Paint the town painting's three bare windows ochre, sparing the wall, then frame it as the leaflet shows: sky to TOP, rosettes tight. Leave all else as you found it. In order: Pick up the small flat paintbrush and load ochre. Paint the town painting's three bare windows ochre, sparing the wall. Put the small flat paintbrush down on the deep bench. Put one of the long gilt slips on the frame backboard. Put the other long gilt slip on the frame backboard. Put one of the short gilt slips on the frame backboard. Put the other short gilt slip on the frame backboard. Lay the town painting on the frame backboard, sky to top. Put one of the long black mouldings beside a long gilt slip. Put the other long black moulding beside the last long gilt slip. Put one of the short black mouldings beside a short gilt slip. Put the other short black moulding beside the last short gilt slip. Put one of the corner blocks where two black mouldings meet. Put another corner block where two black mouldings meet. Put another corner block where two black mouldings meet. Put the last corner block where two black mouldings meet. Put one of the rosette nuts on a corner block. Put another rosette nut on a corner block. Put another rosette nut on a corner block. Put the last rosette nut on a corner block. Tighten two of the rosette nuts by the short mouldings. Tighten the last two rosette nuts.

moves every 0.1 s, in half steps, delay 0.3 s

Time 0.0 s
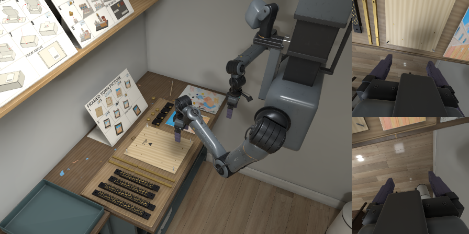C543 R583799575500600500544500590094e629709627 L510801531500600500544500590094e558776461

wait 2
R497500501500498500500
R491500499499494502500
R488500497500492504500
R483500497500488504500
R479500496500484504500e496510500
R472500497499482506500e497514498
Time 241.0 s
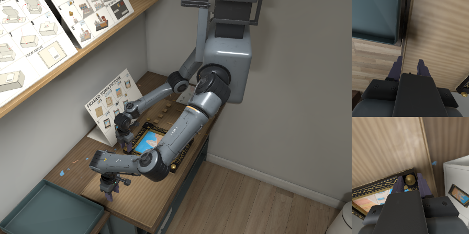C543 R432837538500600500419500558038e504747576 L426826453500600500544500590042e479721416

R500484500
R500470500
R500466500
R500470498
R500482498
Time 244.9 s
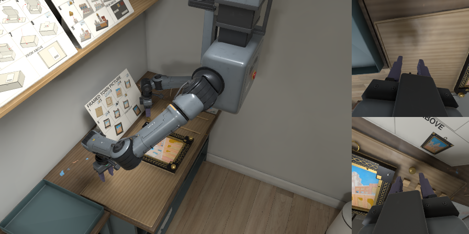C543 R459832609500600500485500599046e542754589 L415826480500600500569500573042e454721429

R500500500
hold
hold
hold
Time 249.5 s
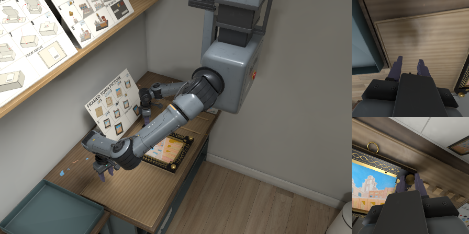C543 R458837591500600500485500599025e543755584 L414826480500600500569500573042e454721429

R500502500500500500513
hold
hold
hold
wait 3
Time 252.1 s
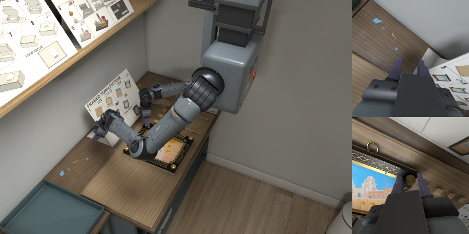C543 R458837591500600500485500599038e543755584 L390810540443581513491478597042e471746461

L553508482519436476500e546520548
L566516483517438471500e545516546
L576522484517440469500e543512545
L582524489515446469500e539510539
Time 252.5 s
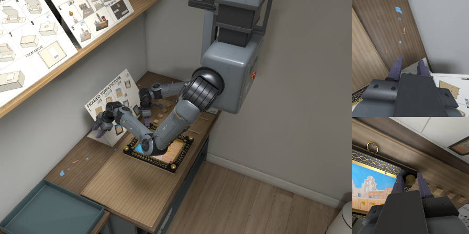C543 R458837591500600500485500599038e543755584 L394808539447585499448468579042e478751469

L583522495514452467500e536506536
L581520499513456470500e533504531
L574516505511464472500e528502526
L564514508510470475500e523502523
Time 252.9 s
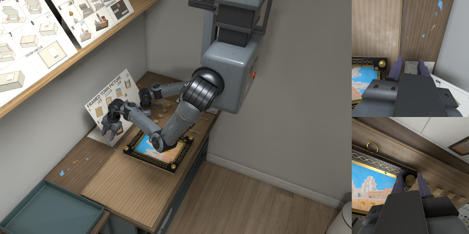C543 R458837591500600500485500599038e543755584 L413813536474596493411478540042e491755480

L552510507508476481500e517500518
L535504505505484486500
L519502503504492491500
L506502500
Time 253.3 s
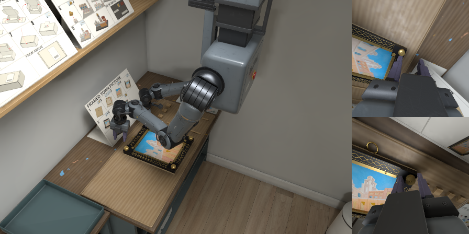C543 R458837591500600500485500599038e543755584 L428816537495600498401495513042e496755485

hold
hold
hold
hold
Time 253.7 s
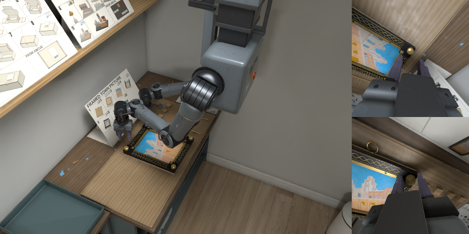C543 R458837591500600500485500599038e543755584 L432817538500600500400500508042e497755486

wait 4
Le501504489
Le505506480
L499500498e507506480
Le506506484
hold
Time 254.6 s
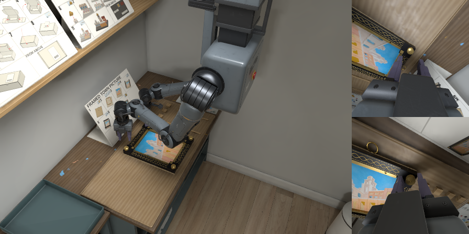C543 R458837591500600500485500599038e543755584 L432817538500600500400500508042e497756485

Le507506486
R500490500 L500508500500492500500
R500474500 L499524498500480500500
R501462502 L501534502500472500500e506498509
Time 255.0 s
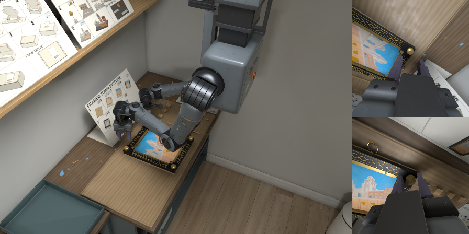C543 R458837591500600500485500599038e543755584 L432817538500600500400500508042e498757482

R501462502 L500538500500468500500
R499472498500480500500 L499538498500468500500
R500488500500444500500 L500536500500470500500
R499498502500416500500 L500526500501478502500
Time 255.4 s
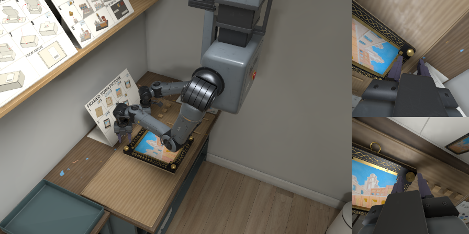C543 R458831591500600500485500599038e545756582 L432822538500600500400500491042e500757483

R500500500500406500500 L501510502
R500500500500402500500
R500500500499400498500
R498498501499402498500
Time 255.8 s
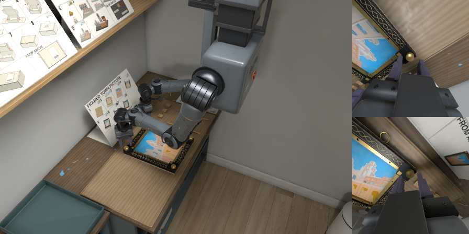C543 R458828591500600500449500586038e543755584 L432829538500600500404500473042e501756486

R500500500498402501500
R502500499498402501500
R501500502499402498500
R498500501499402498500
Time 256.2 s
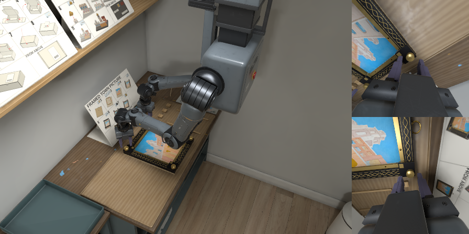C543 R458828591500600500402500518038e538751594 L432829538500600500404500473042e501756486

R500500500500402500500
R502500499500402500500
R500500500500402500500
R498500501500402500500e485480521
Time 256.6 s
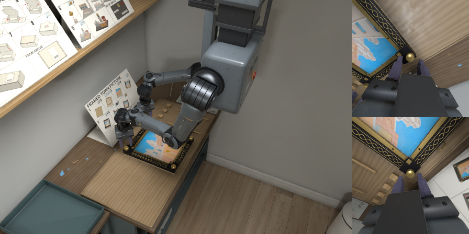C543 R458828591500600500412500452038e533746600 L432829538500600500404500473042e501756486

R500500500499402498500
R502500499499402498500
R499498502498402501500
R498498501498404501500
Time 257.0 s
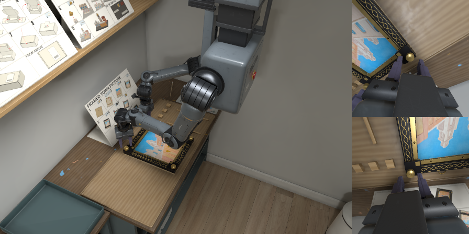C543 R458828591500600501479501402038e529740607 L432829538500600500404500473042e501756486

R500500500500410500500e489484511
R500502500500428500503
R499502498500456500500
R500502500500476500500
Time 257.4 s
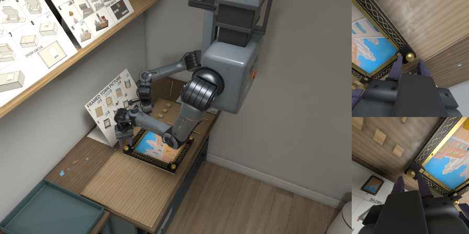C543 R458828591500600500543500410038e526736610 L432829538500600500404500473042e501756486

R499504498500482500500
R500504500500486500500
hold
hold
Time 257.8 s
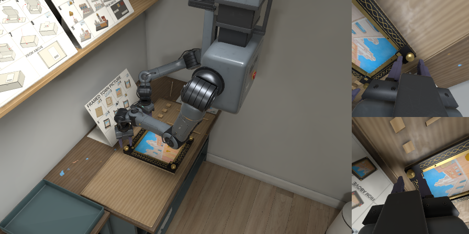C543 R458829591500600501575501433041e525734611 L432829538500600500404500473042e501756486

hold
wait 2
R500512500 L500514500
R500524500 L500526500
R502526499 L500524500
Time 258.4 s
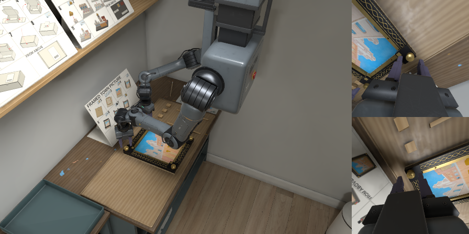C543 R458829591500600501579501438041e524734612 L432829538500600500404500473042e501756486

R502522501 L501520502
R500518500 L501520502
R500516500 L502518499
R498510501 L499510498
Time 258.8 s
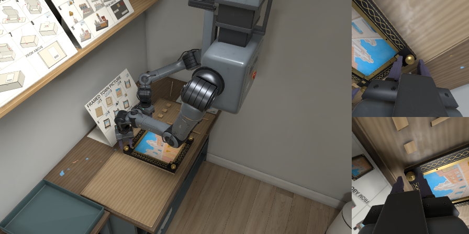C543 R458833591500600501579500438041e524735610 L432833538500600500404500473042e501756487

R500504500
hold
hold
R500500500500500500460 L502500499500498500460
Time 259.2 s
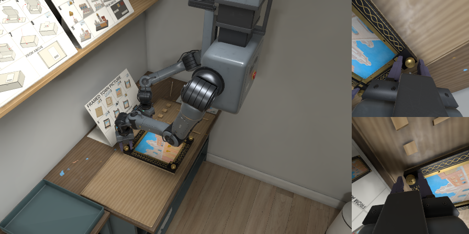C543 R458837591500600500578500438041e523735608 L432837538500600500404500473042e501755489

L500500500500498500460
L500500500500500500460
hold
L500500500500500500472
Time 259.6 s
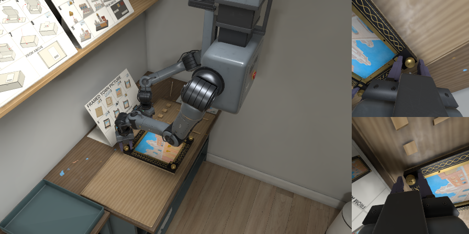C543 R458837591500600500578501438041e523735608 L432837538500600500404500472042e501755489

hold
R500500500500508500500 L500502500500508500500
R500500500500546500500 L498502501500546500500
R500500500500586500500 L498502499500588500500
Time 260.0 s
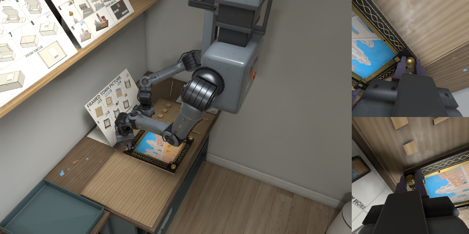C543 R458837591500600500578501438025e523735608 L432837538500600500404500472025e501755489

R500500500500604500500e520526482 L498502499500606500500
R500500500500606500500 L498502499498608501500
R498500501500606500500 L498502499498608501500
R498500501500608500500 L498502499500608500500
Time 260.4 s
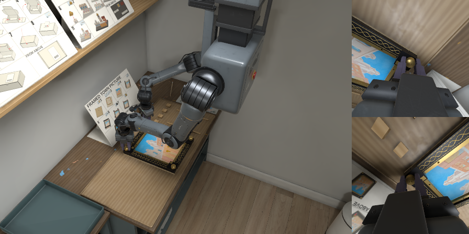C543 R458837591500600501544501410025e525737607 L432837538500600500401500517025e500756486

R498500501500608500500 L498502499500610500500
R498500501500606500500e526530474 L498502499501610502500
R498500501500606500500 L498502501501608502500e468496480
R498500501501608502500 L498500501500608500500
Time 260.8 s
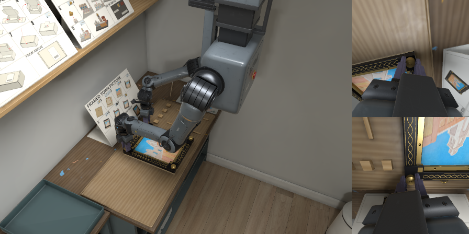C543 R458837591501600500463500407025e529742603 L432837538500600500446500584025e497757480

R498500501501608502500 L498500501500610500500
R498500501500606500500 L498500501501610502500
R498500501500606500500 L498500501501608502500
R501500502500608500500 L498500501498608501500
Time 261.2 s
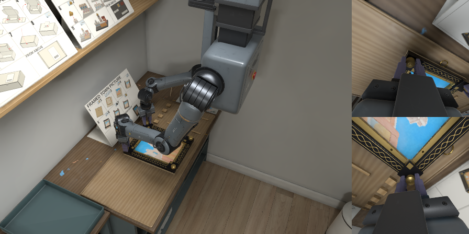C543 R458837591500600500403500475025e536750595 L432837538500600501535499594025e489755476

R501500502500608500500 L498500501498610501500
R500500500500606500500 L498500501500610500500
R500500500500606500500 L498500501501608502500
R500500500500606500500 L498500501501608502500
